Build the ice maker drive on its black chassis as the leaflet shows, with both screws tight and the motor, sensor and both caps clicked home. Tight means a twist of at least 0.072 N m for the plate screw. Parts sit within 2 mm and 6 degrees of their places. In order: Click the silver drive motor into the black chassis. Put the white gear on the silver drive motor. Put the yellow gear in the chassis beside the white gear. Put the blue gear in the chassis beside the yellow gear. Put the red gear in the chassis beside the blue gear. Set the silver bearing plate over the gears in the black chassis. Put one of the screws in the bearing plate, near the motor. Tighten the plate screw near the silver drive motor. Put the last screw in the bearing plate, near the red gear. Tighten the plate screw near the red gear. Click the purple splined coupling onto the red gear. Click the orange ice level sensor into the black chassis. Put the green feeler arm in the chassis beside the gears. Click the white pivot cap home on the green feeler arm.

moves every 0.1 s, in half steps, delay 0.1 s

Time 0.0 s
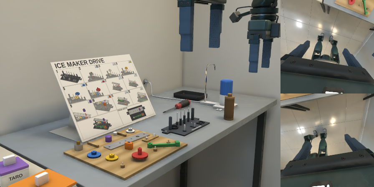C512 R581528455500600500558500582110e651449469 L529509392500600500559500581110e493466327

hold
B504502501
B514506505
B527512509
B540518513
B550523516
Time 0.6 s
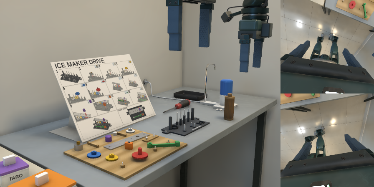C512 R573528456500600500557500582110e644449471 L521509392500600500557500582110e488466327

B555526518
B556526519
B553524518
B547521516
B538517512
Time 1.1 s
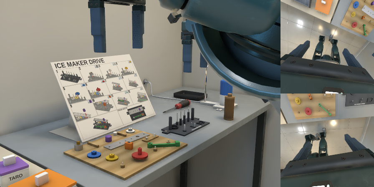C512 R535528459501600500551500586110e607449478 L488509392500600500552500585110e460466324

B525512508
B511506504
hold
hold
hold
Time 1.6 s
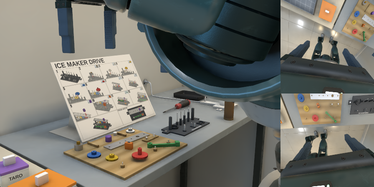C512 R524528459501600500549500587110e591449480 L478509391500600500550500586110e448466323

hold
hold
hold
hold
E493500
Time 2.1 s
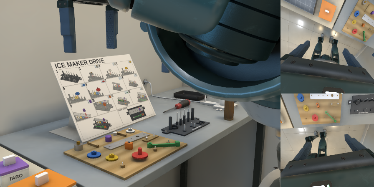C512 R524528459500600500549500587110e591449480 L478509391500600500550500586110e449466323

E470501
E439502
E412503
E402503
E416503
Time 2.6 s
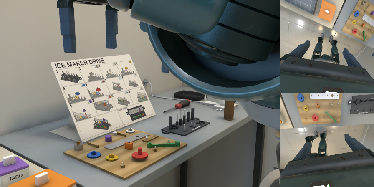C512 R524528459500600500549500587110e591449480 L478509391500600500550500586110e449466323

hold
hold
hold
hold
hold
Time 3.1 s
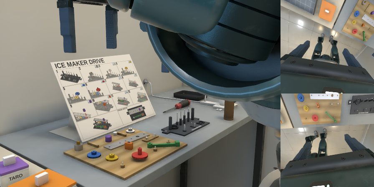C512 R524528459500600500549500587110e591449480 L478509391500600500550500586110e449466323

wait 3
R499498502500502500500
R499496508499506502500
R498494518498512506500
R498490527498518508500
R498488533496524507500
R498486539495530509500e534516500
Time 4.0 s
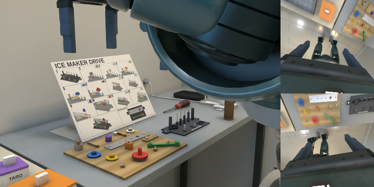C512 R523527462497600499556503583110e595451481 L478509391500600500550500586110e449466323

R498484546492534512500e542522501
R501484551491538514500
R503486558489542515500
R504490560484544516500
R504494560481546515500
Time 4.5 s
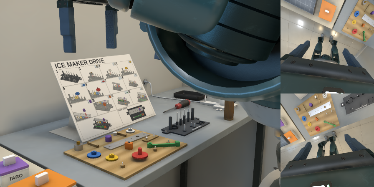C512 R523523474485599494578515561110e605459482 L478509391500600500550500586110e449466323

R503500558479546514500
R501506555474546515500
R497512549470544514500e524572510
R490520543467544512500e513576513
R482528536465540510500e501582515
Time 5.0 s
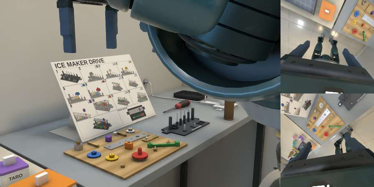C512 R523524489467593482591536519110e615476484 L478509391500600500550500586110e449466323

R472534527464534507500e485584520
R461538517461530504500e470588522
R448538506462526500500e457580522
R437536494463522497500e441572521
R425530484466516493500e424560522
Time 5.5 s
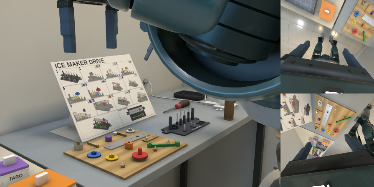C512 R515532494455582465589540478110e610498489 L478509391500600500550500586110e449466323

R418528474470512490500e416548519
R412522466475508488500e408534517
R410516459480504485500e401518514
R410510454483502480500e396508509
R409508450491502476500e389494504
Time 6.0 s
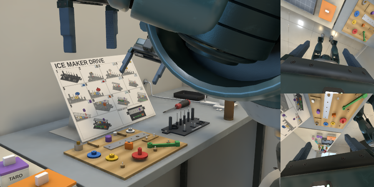C512 R493539487459575449589522461110e587509494 L478509391500600500550500586110e449466323

R414506447498504472500e391480499
R419502445505504470500e391468492
R428498450512506468500e394462485
R434496456519508468500e400450478
R443494463524512470500e410448473
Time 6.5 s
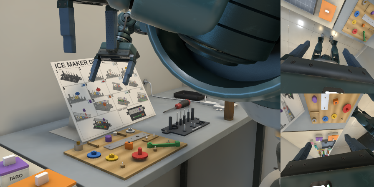C512 R472540474477584450591499458110e558504492 L478509391500600500550500586110e449466323

R452490472528512473500e417446469
R458484480531514476500e429444465
R464480488531516481500e436444465
R468478494530516484500e448450464
R473476498529514488500e459454466
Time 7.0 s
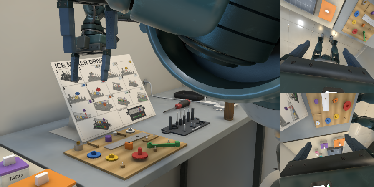C512 R459537467494597475583491446110e538490484 L478509391500600500550500586110e449466323

R479476501526512492500e466460468
R482476503523512495500e475464473
R487480502518510497500
R491486501513506498500
R495492503507504498500
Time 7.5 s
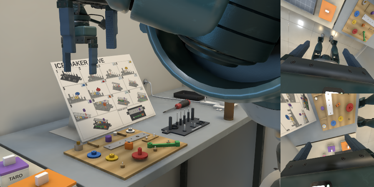C512 R454531467499600496576498435110e529480476 L478509391500600500550500586110e449467323

hold
hold
hold
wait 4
R500510500502500501460
R498522499502500501460
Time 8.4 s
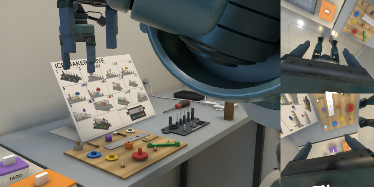C512 R453530468500600500575500434110e528479475 L478509391500600500550500586110e449467323

R497544501500500500460
R497564503500500500460
R494584504500500500460
R494592504500500500460
R495598503502500501460
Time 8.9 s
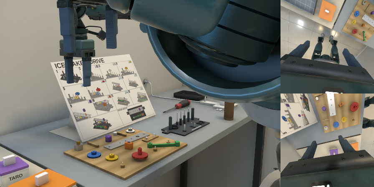C512 R452542468500600500575500434068e527485476 L478509391500600500550500586110e449467323

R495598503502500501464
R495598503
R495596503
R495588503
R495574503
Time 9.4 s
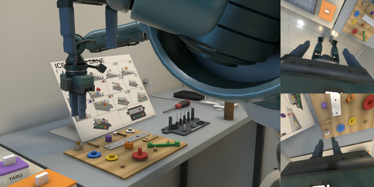C512 R451568469500600501575500434023e525498474 L478509391500600500550500586110e449467323

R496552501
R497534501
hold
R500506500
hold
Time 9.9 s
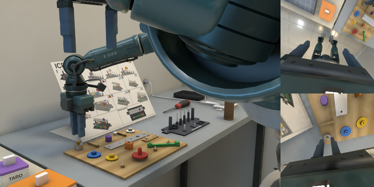C512 R450580469500600500575501434023e523505471 L478509391500600500550500586110e449467323

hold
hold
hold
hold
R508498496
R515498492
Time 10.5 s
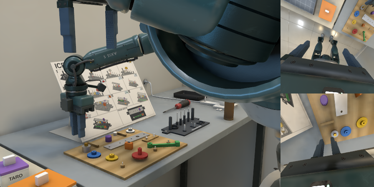C512 R450580469500600501575501434023e523505471 L478509391500600500550500586110e449467323

R523498488500498500500
R526500485e521484519
R524500485e518486516
R518498489
R511500493
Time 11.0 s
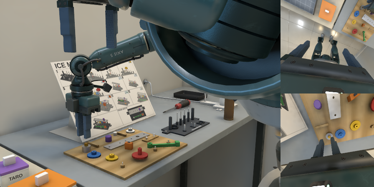C512 R456580466499600501576501435023e527502476 L478509391500600500550500586110e448466323

hold
hold
hold
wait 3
R500506500500498500500
R500512500
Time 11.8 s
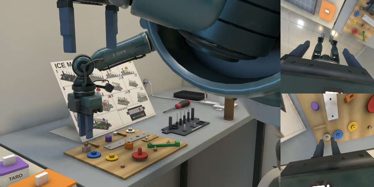C512 R457580465500600500576501435023e528502477 L478509391500600500550500586110e448466323

R500520500501498498500
R499526502
R500526500
R500520500
R500512500
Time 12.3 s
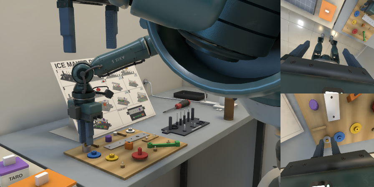C512 R457586465501600501577500436023e527505475 L478509391500600500550500586110e448466323

R500508500
hold
hold
R500500500500500500477
hold
hold
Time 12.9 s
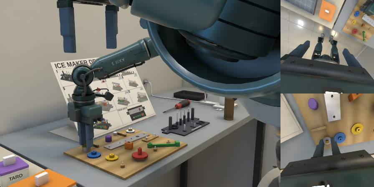C512 R457587465500600501577500436021e526506475 L478509391500600500550500586110e448466323

hold
hold
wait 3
R500496500
R500490500
R500474500
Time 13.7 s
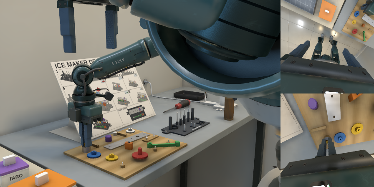C512 R457587465501600501577500436008e527506475 L478509391500600500550500586110e448466323

R500460500
R501442503
R507434504
R520438515
R537452529
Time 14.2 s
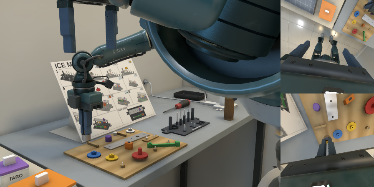C512 R457576466500600501577500436008e529500477 L478509391500600500550500586110e448466323

R557470546
R572484557500498500500
R583496562
R586498565
R586500565
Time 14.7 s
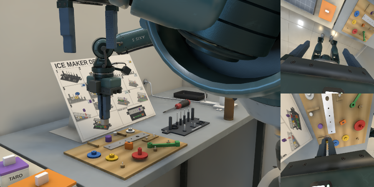C512 R475568479500600501577501436008e549494490 L478509391500600500550500586110e448466323

R588500566
R588502566e587492524
R586500565e585494517
R587500568501498498500e582498512
R587500568e584500506
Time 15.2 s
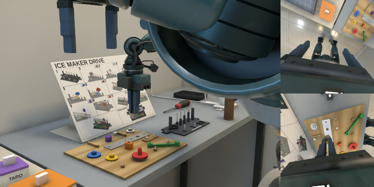C512 R495568494500600501577500436008e568493495 L478509391500600500550500586110e448466323

R586500565e582500501
R586500565500500500500e578502498
R585500563e571502494
R583502562e566502492
R571506554e551502493
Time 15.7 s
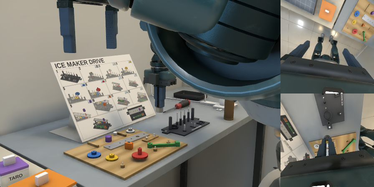C512 R517568512500600501578500437008e588494495 L478509391500600500550500586110e449466323

R555510543e534504492
R534512526e520502498
R517510514
R504506506
hold
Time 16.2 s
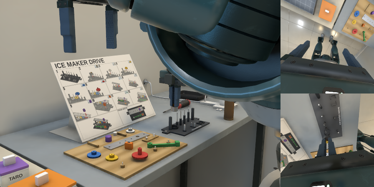C512 R530571521500600501578500437008e596494493 L478509391500600500550500586110e449466323

hold
hold
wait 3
R500512500
R500526500
R499544497500498500500
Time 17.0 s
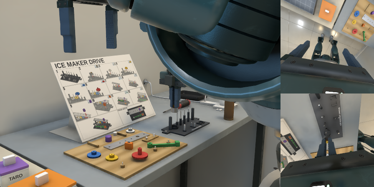C512 R530573521501600501578500437008e596495494 L478509391500600500550500586110e449466323

R499554497
R498554499
R498546499
R498534499
R500522500
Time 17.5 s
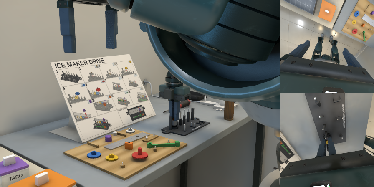C512 R530585521501600500578500438008e592497494 L478509391500600500550500586110e449466323

R500510500
R500508500
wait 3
R500504500
R500506500
R500510500
R500514500
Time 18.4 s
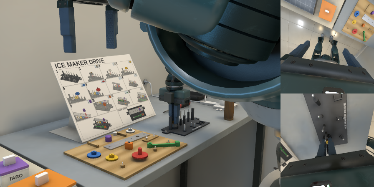C512 R529587521501600501578500438008e591498494 L478509391500600500550500586110e449466323

R500520500
R500524500
R500528500
R500532500
R500532500
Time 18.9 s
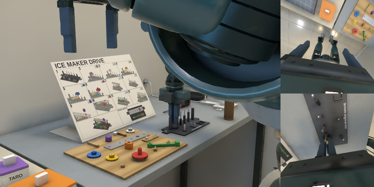C512 R529588521500600501578500438008e591499494 L478509391500600500550500586110e449466323

R500534500
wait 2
R500524500
R500514500
R500506500
R500500500
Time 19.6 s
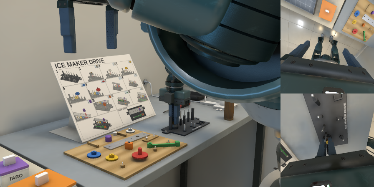C512 R529588521501600501578500438008e591499494 L478509391500600500550500586110e449467323

R498498499
hold
R498496499
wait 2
R500496500500500500510
R500496500500500500508
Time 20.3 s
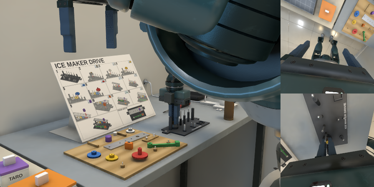C512 R529588521501600500578500438008e591499494 L478509391500600500550500586110e449466323

hold
R500502500
hold
hold
hold
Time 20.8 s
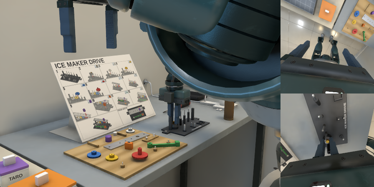C512 R529587521501600500578500438016e591498494 L478509391500600500550500586110e449466323

hold
R500496500
R500486500
R500468500
R500452500
R499436497
R492426498
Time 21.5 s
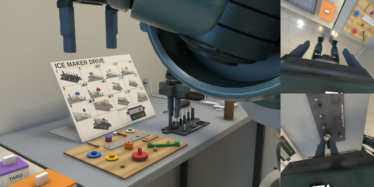C512 R529580521501600501578500438016e593497494 L478509391500600500550500586110e449466323

R475432492e495482503
R456448488500500500511e475484507
R430470482e444488509
R411488478e422496508
R397498473e405496507
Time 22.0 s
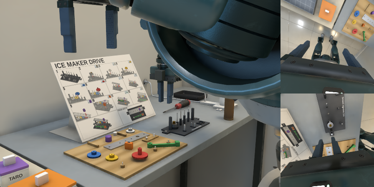C512 R518566518501600501578500438027e590493495 L478509391500600500550500586110e448466323

R392504470498498499500
R400510472
R411520476
R434534483501500503500
R456548488
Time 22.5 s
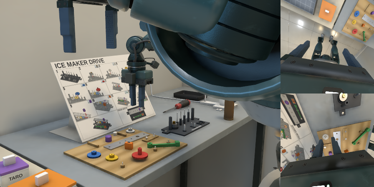C512 R493569511501600500579499438027e565494495 L478509391500600500550500586110e449466323

R478556495
R492554499
R499542502
R502528501
R502512501
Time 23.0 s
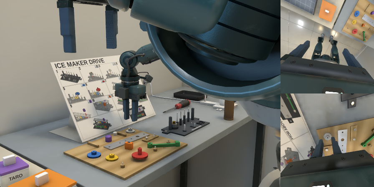C512 R489581510500600500579500439027e557500493 L478509391500600500550500586110e449466323

hold
hold
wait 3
R498506499
R499514497500498500500
R497524495
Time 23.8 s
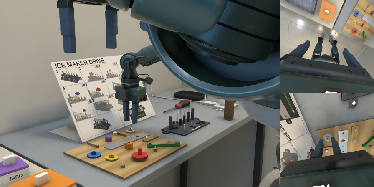C512 R489583510500600501579500439027e557501492 L478509391500600500550500586110e449466323

R497528495498498499500
R499528497
R498522499500498500500
R501516498
hold
